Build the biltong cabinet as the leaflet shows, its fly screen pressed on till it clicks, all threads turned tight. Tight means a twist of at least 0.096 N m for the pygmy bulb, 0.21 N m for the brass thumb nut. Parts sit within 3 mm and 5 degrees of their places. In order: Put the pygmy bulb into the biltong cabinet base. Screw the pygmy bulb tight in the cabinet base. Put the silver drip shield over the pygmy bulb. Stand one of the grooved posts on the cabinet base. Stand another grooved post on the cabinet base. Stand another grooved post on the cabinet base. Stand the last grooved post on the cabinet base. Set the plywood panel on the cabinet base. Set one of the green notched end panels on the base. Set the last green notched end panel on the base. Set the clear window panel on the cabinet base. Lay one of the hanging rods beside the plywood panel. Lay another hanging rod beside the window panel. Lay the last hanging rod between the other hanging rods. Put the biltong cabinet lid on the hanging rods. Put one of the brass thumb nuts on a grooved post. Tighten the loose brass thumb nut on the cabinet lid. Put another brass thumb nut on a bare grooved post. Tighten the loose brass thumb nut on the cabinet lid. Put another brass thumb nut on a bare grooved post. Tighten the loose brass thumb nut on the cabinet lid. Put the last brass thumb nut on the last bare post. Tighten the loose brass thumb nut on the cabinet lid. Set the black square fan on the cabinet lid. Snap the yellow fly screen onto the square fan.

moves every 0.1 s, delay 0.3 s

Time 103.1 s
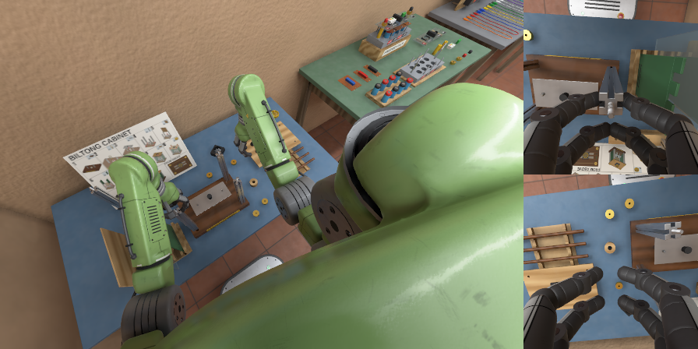C562 R494652362500600500414500449015t518484647i518515646m482515646r482485646e527616297 L432663308500600500421500439017t518516646i518484646m482495643r482505643e452624237

L500501499
L500501499
L500501499501500500500
L500501499
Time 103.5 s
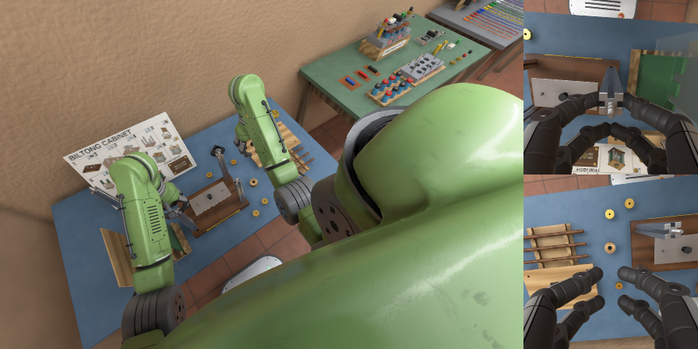C562 R494652362500600500414500449015t518484647i518515646m482515646r482485646e527616297 L432664308500600500421500439017t518516646i518484646m482495643r482505643e452624237

L500501499
L500501499
hold
L500501499
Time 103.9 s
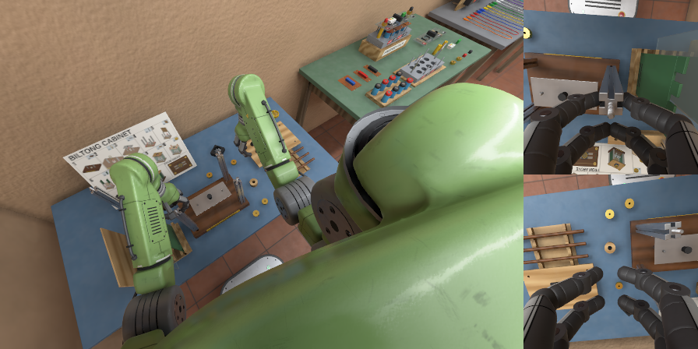C562 R494652362500600500414500449015t518484647i518515646m482515646r482485646e527616297 L431665308500600501421500439017t518516646i518484646m482495643r482505643e452625237

L500502500
L500503499
L500504499
L500506498
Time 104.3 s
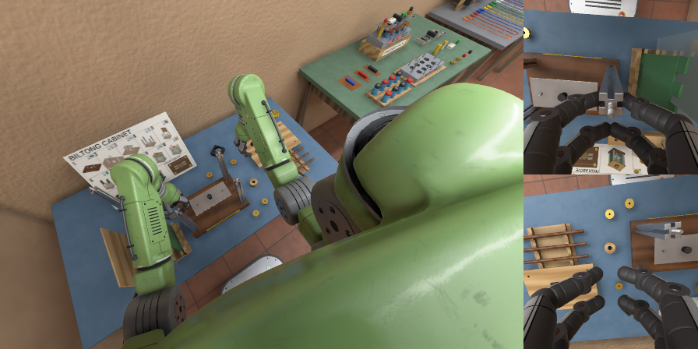C562 R494652362500600500414500449015t518484647i518515646m482515646r482485646e527616297 L431666308500600501421500439017t518516646i518484646m482495643r482505643e452625237

L500510498t500480491i500530485m500518490r500482490
L500514498t500478490i500533483m500520488r500480488
L500516497t500475488i500535481m500523486r500477486
L500518497t500473487i500537480m500525484r500475484
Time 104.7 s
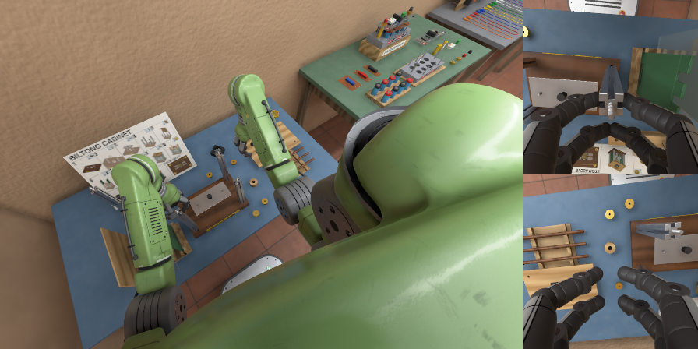C562 R494652362500600500414500449015t518484647i518515646m482515646r482485646e527616298 L431667309500600501421500439017t518516646i518484646m482495643r482505643e452626237

Lt500472486i500538479m500526483r500474483
Lt500472485i500540477m500528481r500472481
L499517495t500471484i500541476m500529480r500471480
Li500541475m500529479r500471479
